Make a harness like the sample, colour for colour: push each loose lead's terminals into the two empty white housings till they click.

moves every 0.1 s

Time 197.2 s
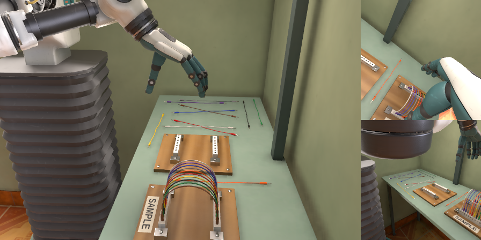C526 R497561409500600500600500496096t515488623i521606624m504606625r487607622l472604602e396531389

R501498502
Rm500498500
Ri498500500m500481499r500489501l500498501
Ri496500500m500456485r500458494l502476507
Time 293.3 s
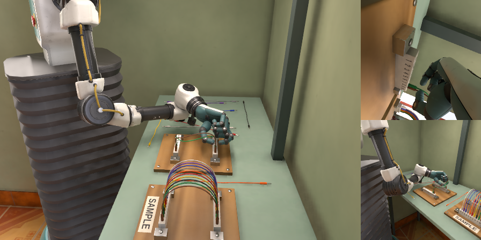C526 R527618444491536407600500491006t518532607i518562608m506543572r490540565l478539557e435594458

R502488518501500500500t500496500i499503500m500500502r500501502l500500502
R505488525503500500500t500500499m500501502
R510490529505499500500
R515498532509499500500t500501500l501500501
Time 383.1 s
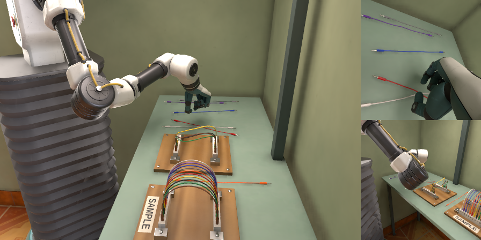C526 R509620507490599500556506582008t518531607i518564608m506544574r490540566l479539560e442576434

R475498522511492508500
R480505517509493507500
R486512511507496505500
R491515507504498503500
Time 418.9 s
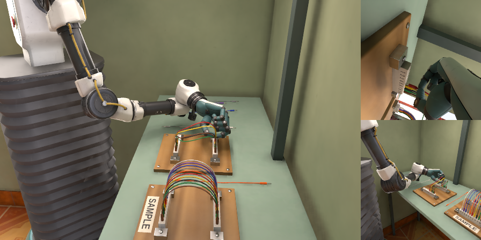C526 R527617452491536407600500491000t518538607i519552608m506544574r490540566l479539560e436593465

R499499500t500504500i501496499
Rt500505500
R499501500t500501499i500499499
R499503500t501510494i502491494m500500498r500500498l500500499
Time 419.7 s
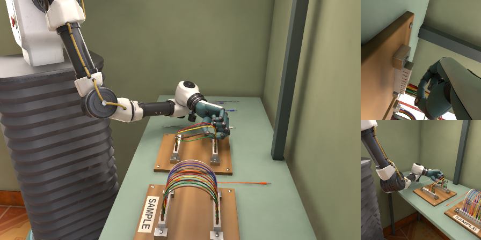C526 R527619452491536407600500491000t518541607i519551608m506544570r490540562l479539556e436593465

R498511499m500500497l501500498
R498510499m500500497r500500497l500500498
R497511499m500500497l500500498
Rm500500497r500501497l500500498
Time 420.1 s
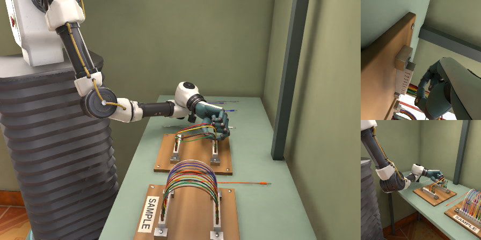C526 R527619452492535407600499491000t517541607i519551608m506544566r490540559l479540554e436593465

Rm500500497l500501498
Rm500500497r500501498l500501498
Rm500501498
Rr499501499l500501499
Rt504523481i505478481
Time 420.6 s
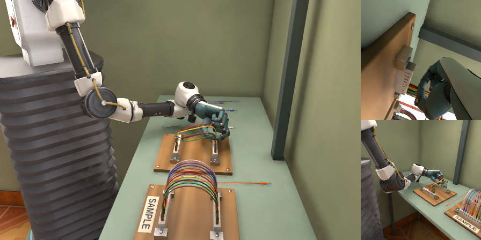C526 R527619452492535407600499491000t517541607i519551608m506545563r490542557l478541551e436593465

R498506499t503516489i504486488m500500502r500500502l500500501
R499501500t501501496i500501496m500499506r500499504l501498506
R499497500t500491500i499512500m500499506r500499508l501498505
R500494503t500489501i498513501m500499508l500499503
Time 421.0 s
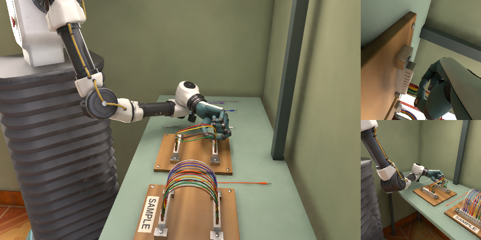C526 R527619451491536407600501491000t518537605i519558607m507544569r490540563l479539556e436593465

R500489510t500488503r500500504l500500502
R501487517500500499500t500495500i500503500m500499504r500500502
R502485520502501498500t500499500m500500502l500500502
R504484519504502497500t500502500i500499500
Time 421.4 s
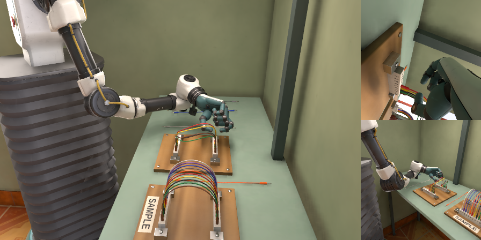C526 R528614458491538408599499490009t518529607i518564608m507543574r490540566l478539558e437594469

R506487512507503494500t500501500l500500501
R507493505510505492500l501500501
R508498500513506491500
R508500497514507490500
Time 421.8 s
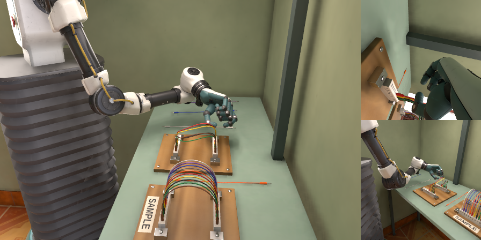C526 R531613460490552415598490482008t518530607i518563608m507543574r490540566l479539559e440593471

R508501495514508489500
R508501495514508489500
R509500496515508489500
R509500496515509489500
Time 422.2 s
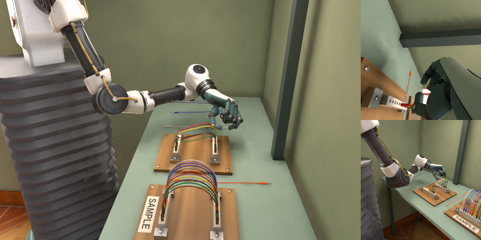C526 R535614458490570429593481468008t518530606i518563608m507543574r490540566l479539559e444591467

R509500496514509489500
R509500495514509490500
R509501492514510490500
R509502488513511491500
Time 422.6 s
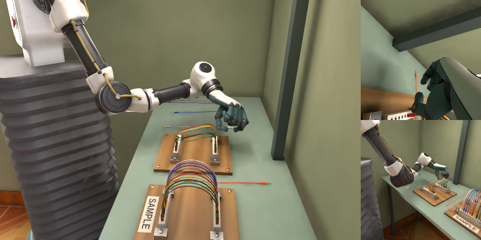C526 R539616456493584446584476451008t518530606i518563608m507543574r490540566l479539559e447588463

R508505483512513491500
R508505480512513491500
R507505478512514491500
R507503477511514492500
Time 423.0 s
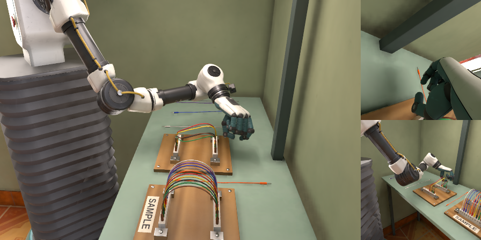C526 R543619448495592462570476432008t518530606i518563608m507543574r490540566l479539559e451584457

R506502477510515492500
R506501477510515492500
R505500477510515491500
R505499477509515491500
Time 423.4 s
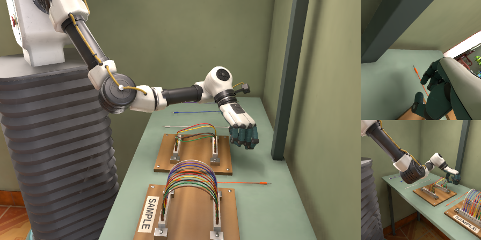C526 R545620439499597477551480416008t518530606i518563608m507543574r490540566l479539559e454579450

R505498478509515492500
R504496478508515492500
R504495478508516492500
R503495478508516492500
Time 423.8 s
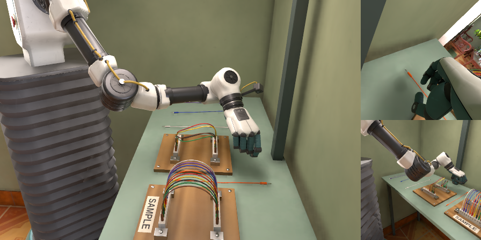C526 R548620430507599488529487405008t518530606i518563608m507543574r490540566l479539559e457574445

R503494478508517492500
R502494478507516492500
R502494478507516492500
R501497480506515492500
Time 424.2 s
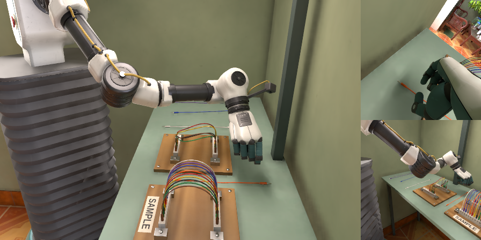C526 R550618421516599496505495400008t518530606i518563608m507543574r490540566l479539559e459569440

R501504484505512494500
R500511488504509495500
R500515494502506497500
R499514498501503499500
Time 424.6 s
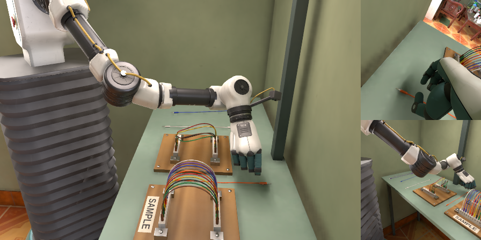C526 R550624417522598498493500400008t518530606i518563608m507543574r490540566l479539559e460568440

R499508501
hold
hold
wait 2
R504504498500501499500
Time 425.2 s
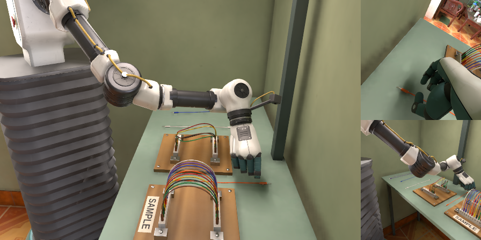C526 R550625417522598499493500400008t518530606i518563608m507543574r490540566l479539559e460569442

R510511496
R512517498500500499500
R511519501
R507516503499499500500
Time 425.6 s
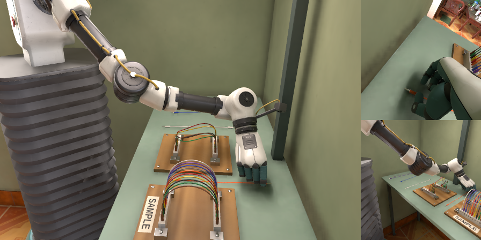C526 R555632416523597499493501400008t518530606i518563608m507543574r490540566l479539559e466571451

R503512503
R499507502
R498504501
hold
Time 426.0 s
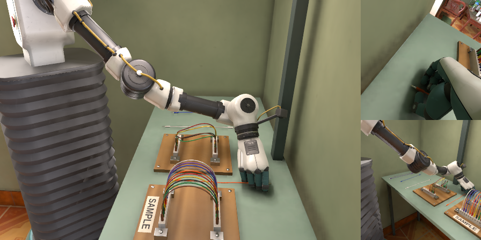C526 R556636416523597498493500400008t517530606i518563608m507543574r490540566l479539559e468571456

R498502501
hold
hold
Rt500504501i501495500
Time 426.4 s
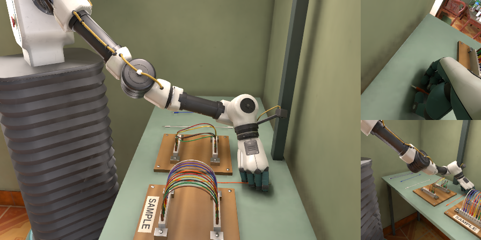C526 R557636416523597498493500400008t517530606i518563608m507543574r490540566l479539559e469570457

hold
Ri500495500
R497502500t500503500i500495500
Ri500495500
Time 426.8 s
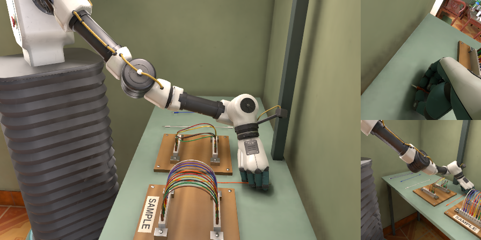C526 R557636417523597498494500400001t518534606i518557608m507543574r490540566l479539559e469570457

Rt500502500i501495500
Rt500503501i501496501
Ri500497501
Rt500499501i500501501
Rt500502499i500497498m500500499r500500499
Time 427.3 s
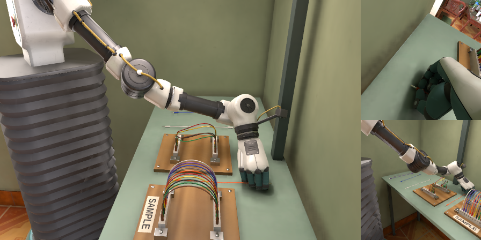C526 R557636416523597498493500400000t518536606i519553608m507543574r490540566l479539559e469570457

Rt500503499i500496498m500500498r500500498l500500499
R497498501t500503499l500500498
R497494501t500504499m500500498r500500498
R498490501t500505498i501495498m500500498
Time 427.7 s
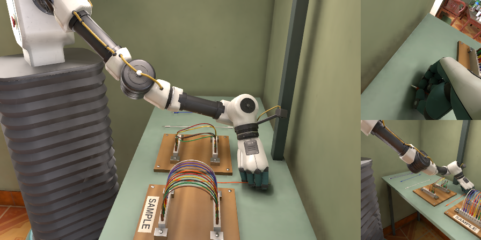C526 R556636416522597498493500400000t518536606i519552608m507544573r490540564l479539558e468571456

R498486500t500506498i501494497m500500498r500501498l500500499
R498488501t500507497m500500497r500501498l500501498
Ri502493496m500500497r500501497
Rt501508496i502492495m500500497l500501498
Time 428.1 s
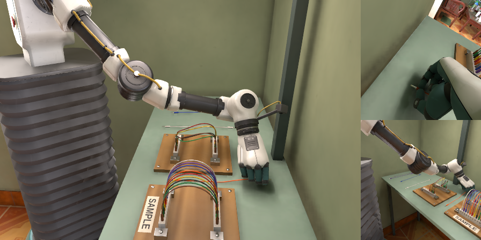C526 R556632416522597498493500400000t517537606i520552608m507544569r490541561l478540556e467571453

R499498500t501509495i501491494m500500497r500501497l500500498
hold
Rt502511494i499491494m500501498l501500498
hold
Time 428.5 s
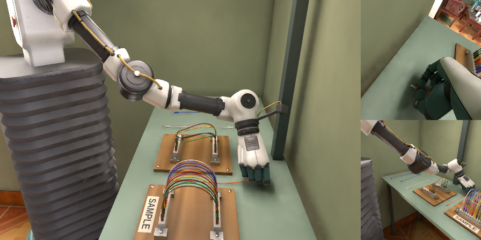C526 R556632416522597498493500400000t517537606i520552608m507544566r490542559l478540554e467571454

Rt502512494i502489493m500501498r500500498l500501498
hold
hold
hold
R497486495498500500500t502512493i503488492m500500499r500501499
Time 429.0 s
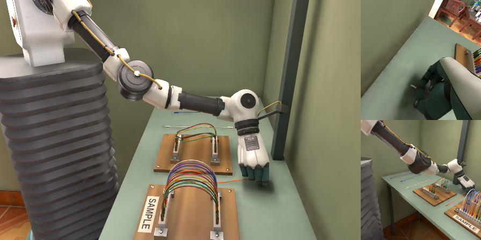C526 R556632416522597498493500400000t517537607i519552609m507545564r490542557l478541552e467571454

R496474488495500500500
R495465480491499499500
R493462477488498499500
R492461481486497499500
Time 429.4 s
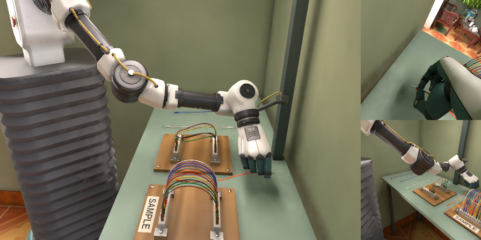C526 R555621409523596488495489401000t518537607i519552609m507545563r490543556l478541551e463568445

R493462489485495499500
R492466503485492498500t502514492i503487491l500500499
R490468515484490497500t502516490i503485489
R487470520484490497500t503518488i504483486
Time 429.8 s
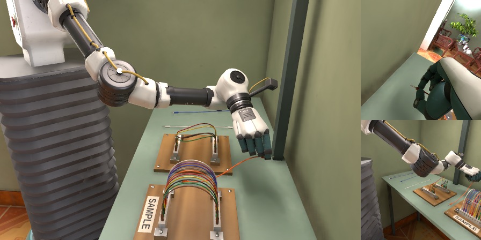C526 R552606408528591470504467406000t518537607i519552609m507545563r490543556l478541551e457566435

R484469517485492498500t503519488
R482466509484493499500t503519487i504482485l501500501
R482463503482494499500t503520487m500500501
R483462501481495499500t503520486r500500501
